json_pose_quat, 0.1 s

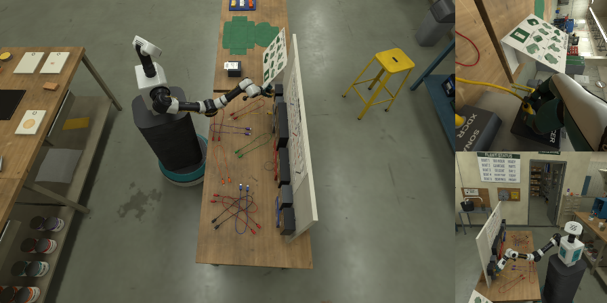R 752 -176 202, 68 -27 -69, 36 93 0, 4, tips 16 33 124, 18 59 125, 7 46 62, -10 44 56, -22 43 50. Base. Camera 172 -1222 1562, 10 46 -88, 95 -30 -5
{"arm": {"position": [0.752, -0.176, 0.202], "rotation": [0.390, 0.170, 0.902, -0.075], "gripper": 0.004, "thumb": [0.016, 0.033, 0.124], "index": [0.018, 0.059, 0.125], "middle": [0.007, 0.046, 0.062], "ring": [-0.010, 0.044, 0.056], "little": [-0.022, 0.043, 0.050]}, "base": [0.000, 0.000, 0.000]}

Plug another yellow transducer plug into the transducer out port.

{"arm": {"position": [0.758, -0.180, 0.202], "rotation": [0.392, 0.170, 0.901, -0.076], "gripper": 0.000, "thumb": [0.019, 0.064, 0.110], "index": [0.022, 0.029, 0.109]}}
